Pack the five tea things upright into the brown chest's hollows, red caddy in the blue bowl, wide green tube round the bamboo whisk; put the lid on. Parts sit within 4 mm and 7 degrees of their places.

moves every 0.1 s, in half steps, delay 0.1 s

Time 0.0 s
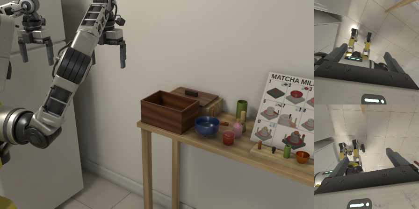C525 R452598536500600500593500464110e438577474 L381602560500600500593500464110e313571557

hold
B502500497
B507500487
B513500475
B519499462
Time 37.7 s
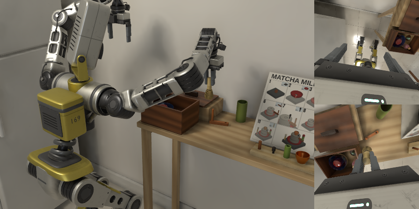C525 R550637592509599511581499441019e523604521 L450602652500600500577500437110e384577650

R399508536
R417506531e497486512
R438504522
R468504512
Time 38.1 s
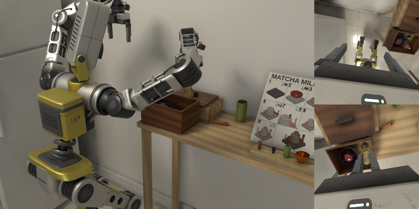C525 R530639599508599511581500441019e521600522 L450602652500600500577500437110e384577650

hold
hold
R500502500
R500506500
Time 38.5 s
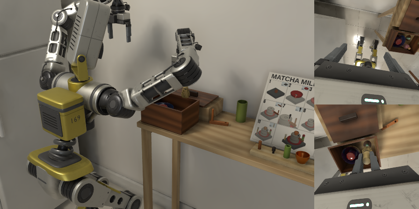C525 R528639600508599511581500441019e521599523 L450602652500600500577500437110e384577651

R499530502
R499562502
R500588500
R500598500
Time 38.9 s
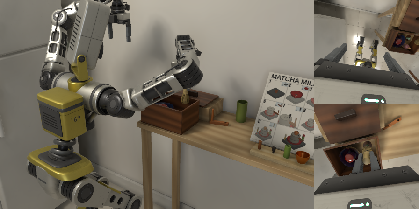C525 R527648600508599511581500441019e522601523 L450602652500600500577500437110e384577651

R500586500
R500564500
R500544500501500498500e508518500
R500532500e508518500
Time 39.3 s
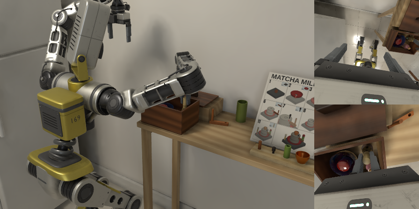C525 R527665600508599511581500441019e525607522 L450602652500600500577500437110e384577651

R500526500e506512502
R500522500
R498514499
R500506500
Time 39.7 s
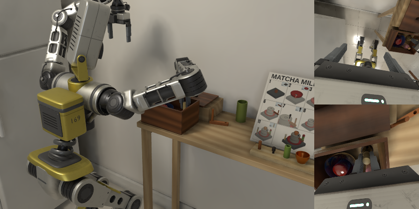C525 R527671600509599511581500441019e526609522 L450602652500600500577500437110e384577650

hold
hold
R500502500500500500515
hold
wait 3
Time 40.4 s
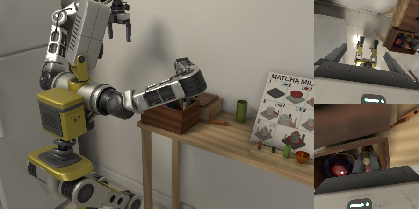C525 R527671600508599511581500441019e526609522 L450602652500600500577500437110e384577650

hold
R500482500
R500452500
R510426501
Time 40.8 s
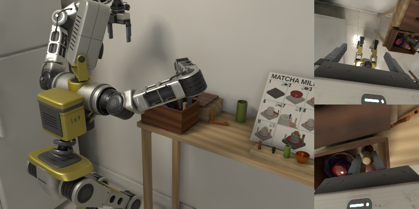C525 R527670600508599511581500441034e526609522 L450602652500600500577500437110e384577650

R526412503500502500500
R553426504502506499500
R584458505503510497500
R606486507505512495540
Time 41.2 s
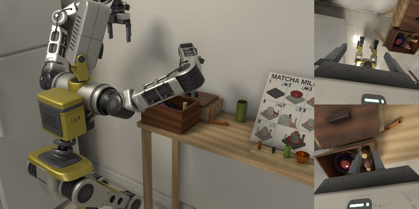C525 R533653601509599512580500440034e524604522 L450602652500600500577500437110e384577650

R612500506505514495540
R612502506504514495540
R614502509504512493510
R614502509506512493500
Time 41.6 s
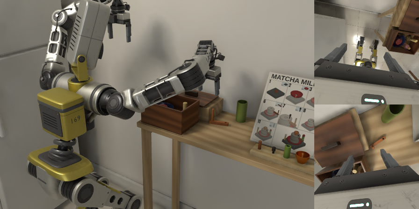C525 R557651602513598514574500432079e525605527 L450602652500600500577500437110e384577650

R614502507506514493500
R614506507506514493500
R610514508504512493500
R590528506504510495500
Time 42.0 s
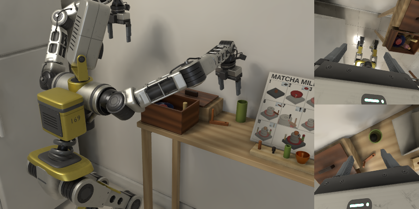C525 R581652604518597517567500426080e528607538 L450602652500600500577500437110e384577650

R553542504
R524540503
hold
R502504501501502498500
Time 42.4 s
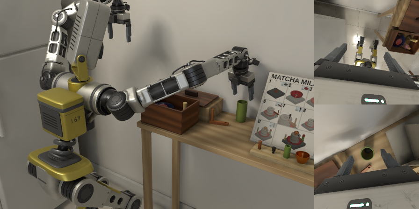C525 R594659604520596517564500423080e530612546 L450602652500600500577500437110e384577650

hold
hold
R502522501
R502542501
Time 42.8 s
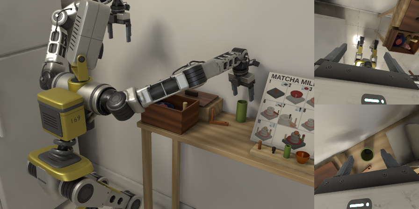C525 R594659605521596517563500422080e530612546 L450602652500600500577500437110e384577650

R502546501
R500536500
R500520500
hold
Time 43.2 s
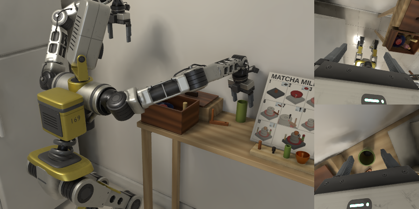C525 R595668605521596517563500422080e531615545 L450602652500600500577500437110e384577650

R500500500
R500500500500500500460
R500500500500500500460
R500500500500500500460
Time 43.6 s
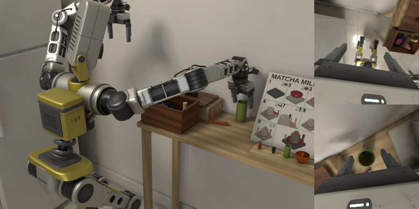C525 R595669605521596517563500422078e531615545 L450602652500600500577500437110e384577650

R500500500500500500489
R500496500
R500472500
R500444500
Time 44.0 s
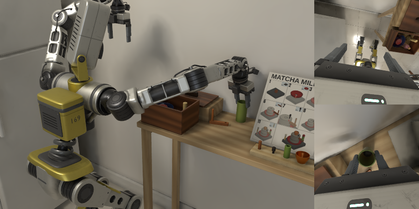C525 R595668605521596517563500422047e531615545 L450602652500600500577500437110e384577650

R500418500
R500406500
R499398502
R494400500500498500500
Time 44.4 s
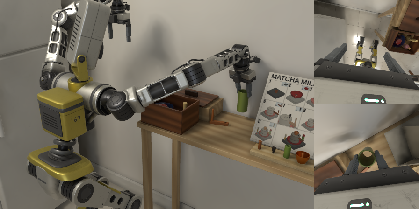C525 R595653604521596517563500422047e529610548 L450602652500600500577500437110e384577650

R473414499500496500500
R449432496500494500500
R429462495500492500500
R417490493500492500500
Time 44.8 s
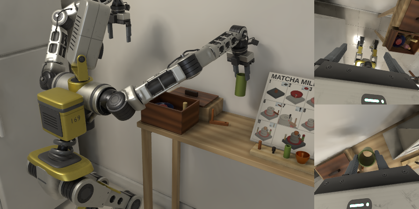C525 R589634604521596518565500424047e525603550 L450602652500600500577500437110e384577650

R408506493500490500500
R402508495499488502500e495502428
R398506494499488502500
R398506494499488502500
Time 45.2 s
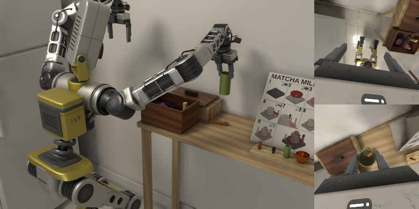C525 R570633603520596519570499429047e523600533 L450602652500600500577500437110e384577650

R398508494499488502500
R398508494499488502500
R398508494501490502500
R400506495501490502500
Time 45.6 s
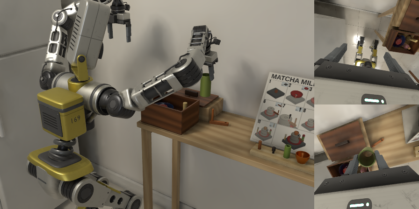C525 R548634602519596521576499435047e521600522 L450602652500600500577500437110e384577651

R416506495499490502500
R437504497499492502500
R463502498
hold
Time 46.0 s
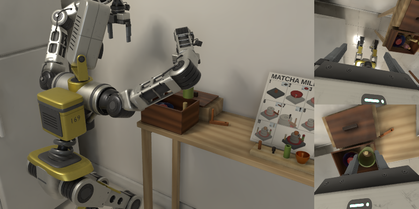C525 R530636600517596522581500441047e520600518 L450602652500600500577500437110e384577651

hold
hold
hold
R499528502
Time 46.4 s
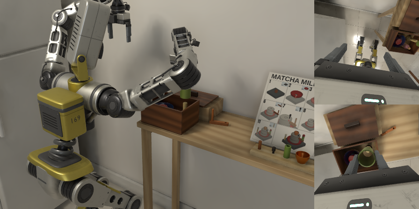C525 R528636600516596522581500441047e519600518 L450602652500600500577500437110e384577651

R501558502498498499500
R501576502e518530497
R499582502500500500500e518534495
R500584500e516534494
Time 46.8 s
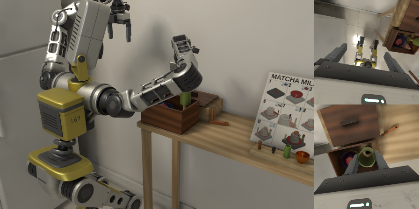C525 R528646601516596521581499442047e522604518 L450602652500600500577500437110e384577651

R500580500
R500562500
R500542500
R500528500
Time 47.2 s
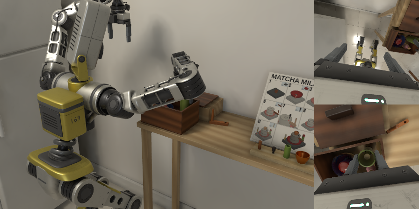C525 R528663601516596522581500441047e524609517 L450602652500600500577500437110e384577650

R498524499
R500514500
hold
hold
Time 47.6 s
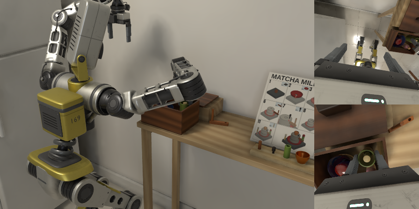C525 R528667601516596522581500441047e525611517 L450602652500600500577500437110e384577650

R501502498500500500510
R501502498500500500507
hold
hold
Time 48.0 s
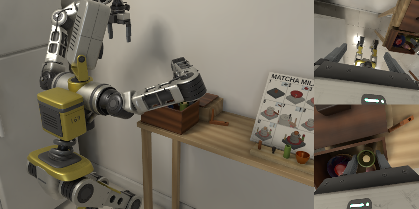C525 R528668601516596522581500441053e525611517 L450602652500600500577500437110e384577650

R500494500
R500468500
R503440505
R509426527498500501500
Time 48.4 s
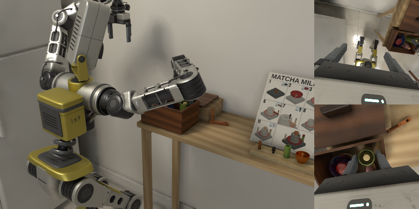C525 R528663601516596522581500441053e525610517 L450602652500600500577500437110e384577650

R516432554495500505500
R524458579492500506500
R529486595490500507540e499468614
R530504602490498507540
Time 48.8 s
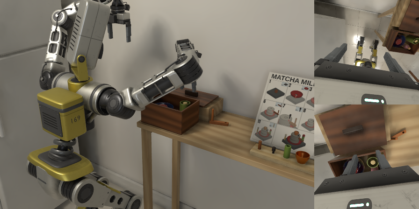C525 R532651614513598517581500441054e522600529 L450602652500600500577500437110e384577650

R528514599492498506532
R521524572495500503500
R513534541498500501500
R508524517
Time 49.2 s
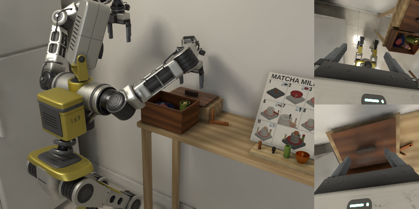C525 R537655632508599511581500442100e522599553 L450602652500600500577500437110e384577650

hold
hold
hold
R500524500
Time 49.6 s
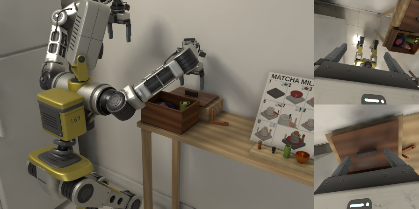C525 R538657633508599512582500442100e522600556 L450602652500600500577500437110e384577650

R500544500
R501548498
R501536498500502500500
R500520500
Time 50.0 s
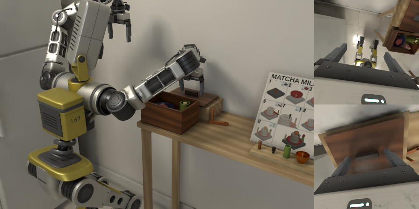C525 R538665633508599511581500442100e523602556 L450602652500600500577500437110e384577650

hold
R500500500
R500500500500500500460
R500500500500500500460
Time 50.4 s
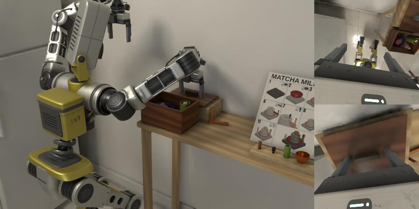C525 R538667633508599511581500441100e524603556 L450602652500600500577500437110e384577650

R500500500500500500463
hold
R500496500
R500472500
R498442499
